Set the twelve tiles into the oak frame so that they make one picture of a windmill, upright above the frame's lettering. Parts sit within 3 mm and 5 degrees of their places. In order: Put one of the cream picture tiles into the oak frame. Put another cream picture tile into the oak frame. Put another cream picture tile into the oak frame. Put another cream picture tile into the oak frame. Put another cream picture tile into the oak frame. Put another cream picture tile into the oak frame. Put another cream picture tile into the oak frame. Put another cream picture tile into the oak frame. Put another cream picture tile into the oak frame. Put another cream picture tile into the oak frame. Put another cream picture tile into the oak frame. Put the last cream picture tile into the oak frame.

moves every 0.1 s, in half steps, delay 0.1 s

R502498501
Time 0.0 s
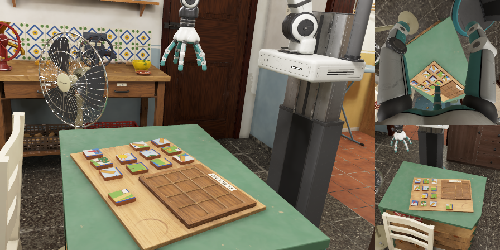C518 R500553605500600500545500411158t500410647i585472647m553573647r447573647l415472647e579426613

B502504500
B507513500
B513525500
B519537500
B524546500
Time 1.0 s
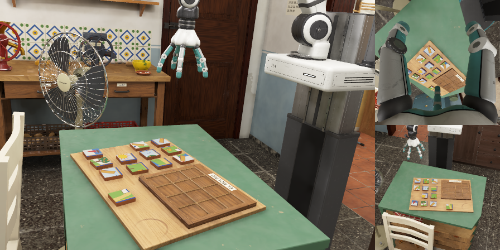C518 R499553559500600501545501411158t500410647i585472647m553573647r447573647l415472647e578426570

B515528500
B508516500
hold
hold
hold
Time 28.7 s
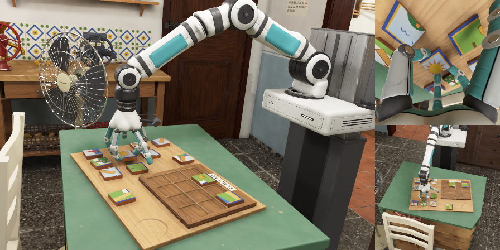C518 R458611507500600500413500451055t500464646i612464629m520529647r479528647l388464629e541497538

R540470451500530500500
R559476425500546500500
R572486409500556500500
R578494401500560500500
R579498400499562497500
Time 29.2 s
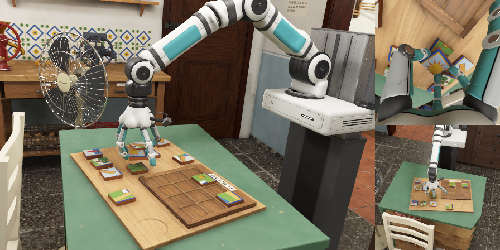C518 R474606485499600500400499494055t500464646i612464629m520529647r479528647l388464629e550490529

R579498400498564499500
R579498400500564500500
R579498400500562500500
R579498400498562499500
R578500401498562499500
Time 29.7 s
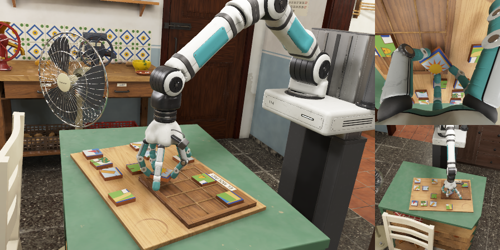C518 R494606460500600501411499546055t500464646i612464629m520529647r479528647l388464629e560489515

R576506407498560499500
R568512416498554499500
R548512442500538500500
R526512469500522500500
R511506488498510499500
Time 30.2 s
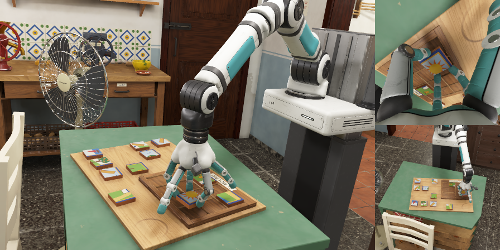C518 R511609437500600501443499582055t500464646i612464629m520529647r479528647l388464629e566494505

R504502497
hold
hold
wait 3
R500496504
hold
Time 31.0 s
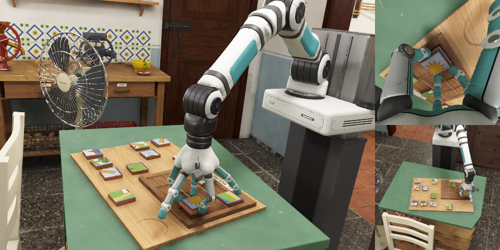C518 R512610436500600500444500583055t500464646i612464629m520529647r479528647l388464629e566495505

hold
hold
R500502504
R500506504
R501510503
R501510503
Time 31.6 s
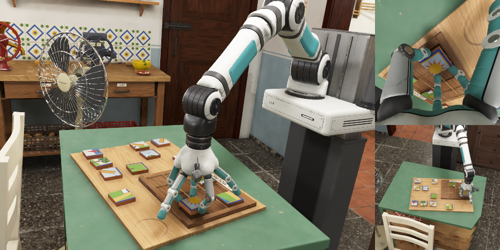C518 R511612437500600500444500583055t500464646i612464629m520529647r479528647l388464629e566496505

R501508503
hold
R501500503
hold
hold
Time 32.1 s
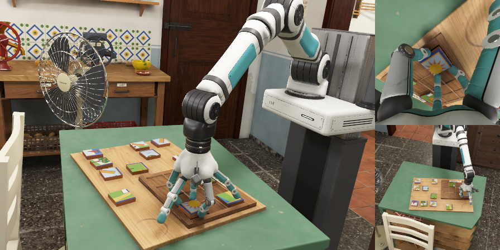C518 R511613437500600500444500583055t500464646i612464629m520529647r479528647l388464629e565496504

hold
Rt500490500m504506500r496506500
Rt500484499m506509500r494509500
Rt500481499m507509500r493510500
Rt500494500m503504500r497504500
Rt500505501m499499500r501498500
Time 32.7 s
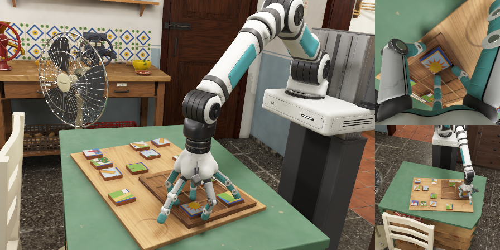C518 R511613437500600500444500583080t500446646i612464629m526537647r473537647l388464629e565496504

Rt500510501m498497500
Rm498497500r502497500
Rt500504500
hold
hold
R501484503
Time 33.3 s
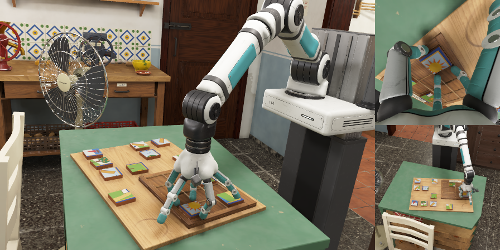C518 R511613437500600500444500583068t500457647i612464629m524533647r476533647l388464629e565496504

R499470502
R491468504499500502500
R476476510
R450482516
R427486522500498500500
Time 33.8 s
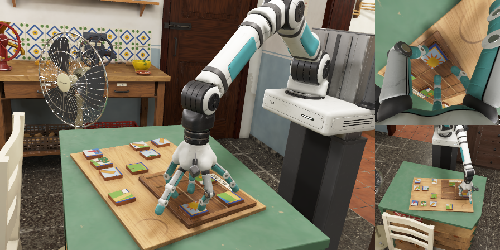C518 R505607438500600500444500583067t500457647i612464629m524533647r476533647l388464629e564495507

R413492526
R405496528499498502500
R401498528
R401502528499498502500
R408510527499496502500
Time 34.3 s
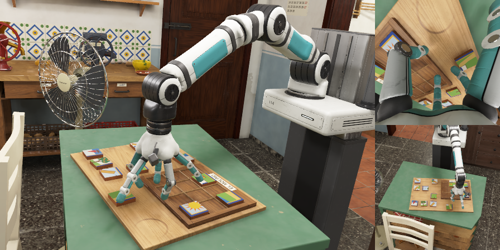C518 R482606444499600500442500582067t500457647i612464629m524533647r476533647l388464629e551510509

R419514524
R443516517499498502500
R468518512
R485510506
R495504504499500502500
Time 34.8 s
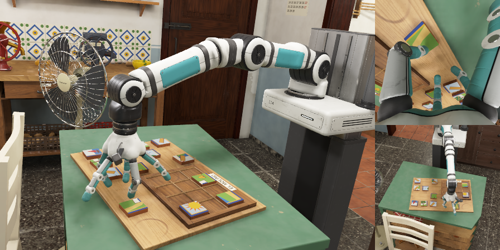C518 R465611449499600499441500580067t500457647i612464629m524533647r476533647l388464629e544528511

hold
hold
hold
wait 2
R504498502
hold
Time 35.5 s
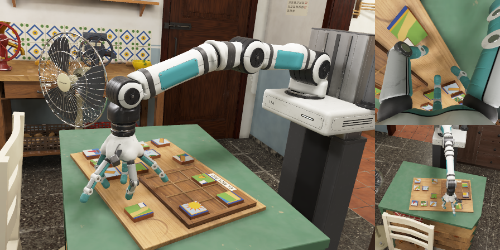C518 R464611449498600499441500580067t500457647i612464629m524533647r476533647l388464629e545528511

hold
hold
R513486493
R526476478
R547480451
R564496432
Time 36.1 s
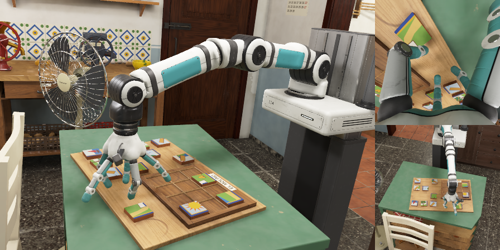C518 R468608445498600499441500580067t500457647i612464629m524533647r476533647l388464629e547525508

R554508443
R532514470
R515512490
R505502498
R502498501
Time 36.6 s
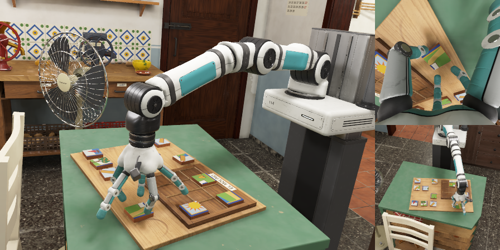C518 R478611433498600499441500580067t500457647i612464629m524533647r476533647l388464629e551527504

R504498502
hold
hold
hold
R501502503
R501508503
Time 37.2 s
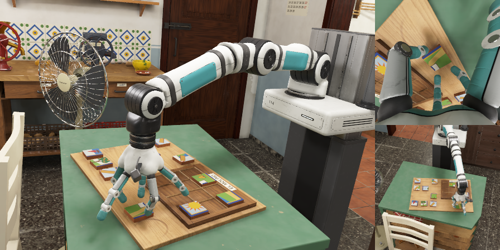C518 R478611433498600499441500580067t500457647i612464629m524533647r476533647l388464629e551528504

R503516504
R503518504
R503514504
R501506503
hold
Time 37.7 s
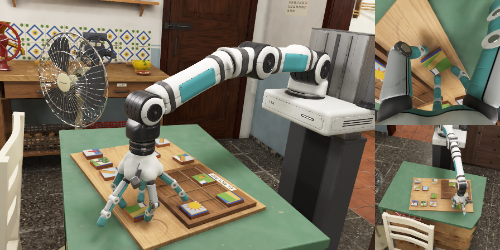C518 R478616433498600499441500580067t500457647i612464629m524533647r476533647l388464629e551531503

hold
hold
Rt500508500m496495500r504495500
R503498504
hold
Rt500504500m498497500r502497500
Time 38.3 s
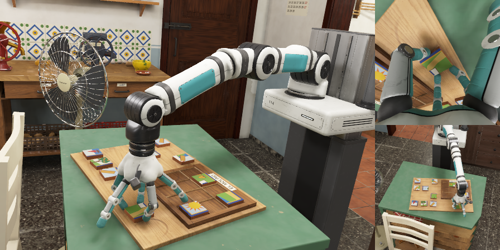C518 R478616433498600499441500580057t500464647i612464629m521530647r479530647l388464629e551531503

Rt500506499m498495499r503495499
Rt500508499m497493498r504493499
Rt500510498m497492497r504492498
Rt500511497m496491496r505491497
Rt500512495m496490495r505490496
Rt500513494m495489495r505489495
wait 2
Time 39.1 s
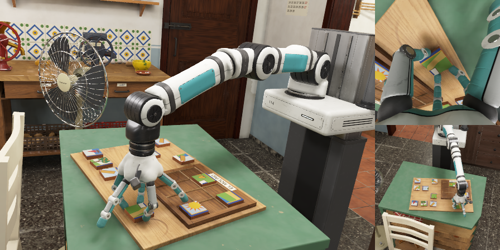C518 R478616433498600499441500580055t500464647i612464629m521528646r480528646l388464629e551531503

R503480504
R504464505
R512458511500490500500
R524462518500478500500
R540468526500466500500
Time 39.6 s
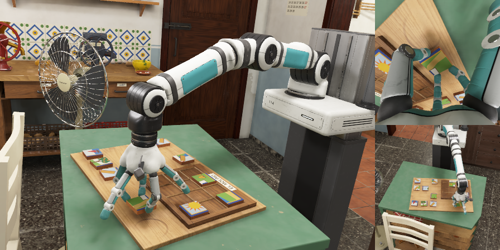C518 R481609435498600499434500575055t500463647i612464629m521528646r480528646l388464629e552519505

R552478535501458498500
R557484538501452498500
R567490543500442500500
R581494553500430500500
R591496558501420498500
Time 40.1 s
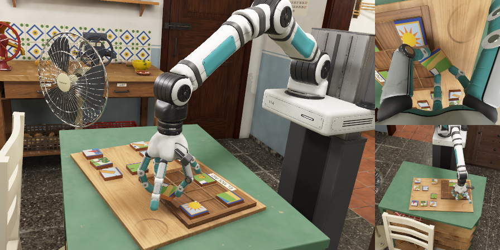C518 R501605447499600498403499524055t500463647i612464629m521528646r480528646l388464629e561493511

R601500566503412499500
R604504568503410499500
R600508563503414499500
R581512553503428499500
R552514535501454498500
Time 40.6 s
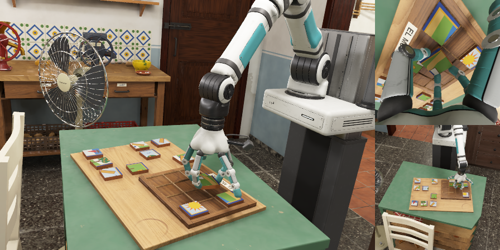C518 R526608462499600500413499451055t500463647i612464629m521528646r480528646l388464629e574475519

R526512519501476498500
R510508510501490498500
R504502505
hold
hold
hold
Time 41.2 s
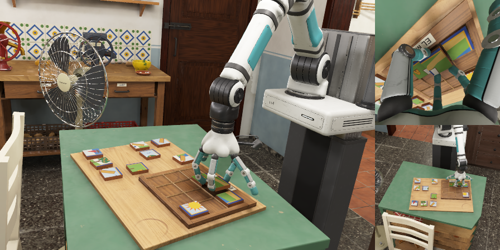C518 R528610464500600500417500445055t500463647i612464629m521528646r480528646l388464629e575475519

R501498503
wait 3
R498502504
R498506504
R499510502
R502512501
R502510501
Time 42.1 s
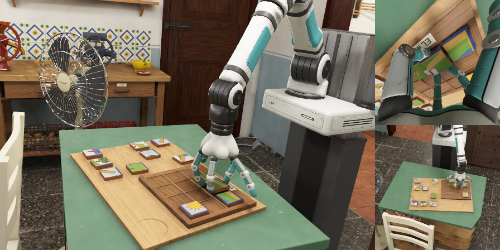C518 R527612464500600500417500445055t500463647i612464629m521528646r480528646l388464629e573476518

R501504503
hold
hold
Rt500489500m506508500r494508500
Rt500484499m506509499r494509499
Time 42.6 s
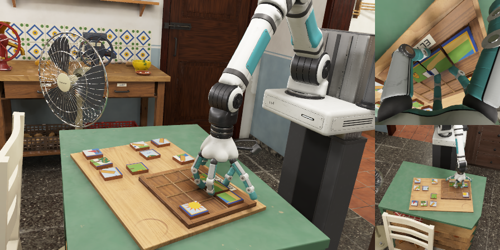C518 R528613464500600500417500445057t500462647i612464629m521529646r479529646l388464629e573477517

Rt500481498
Rt500495500m503504500r497504500
Rt500506501m499499501r500499501
Rt500510501m498497501r502497501
Rt500507500m498497501
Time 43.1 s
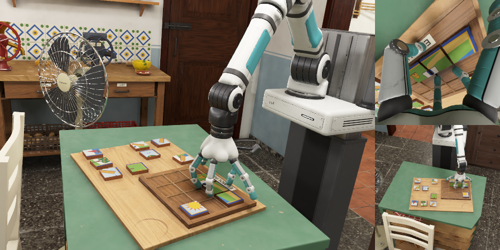C518 R528613464500600500417500445071t500455647i612464629m525534646r475535646l388464629e573477517

hold
hold
Rt500501500
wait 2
R501486503
R498472504
R489470508
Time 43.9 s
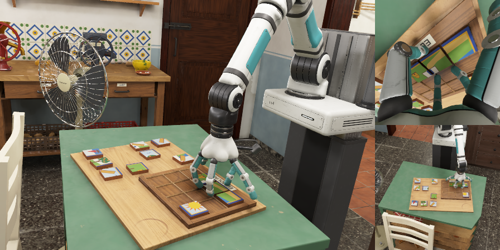C518 R527610464500600500417500445067t500457646i612464629m524533646r476533646l388464629e574475519

R476476514
R450482525
R426484535500502500500
R410492544
R401496549500502500500
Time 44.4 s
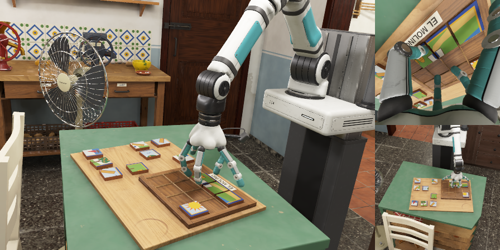C518 R511606471500600500416500446067t500457646i612464629m524533646r476533646l388464629e568476523

R398498549
R398498549499502502500
R400500550499504502500
R401502549
R405510546502502501500
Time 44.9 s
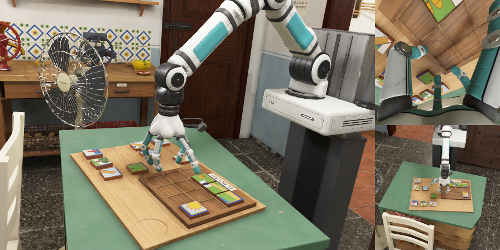C518 R483606484501600499415500448067t500457646i612464629m524533646r476533646l388464629e554485528

R415516543
R441518529499502502500
R468516517
R486510509
R495504504
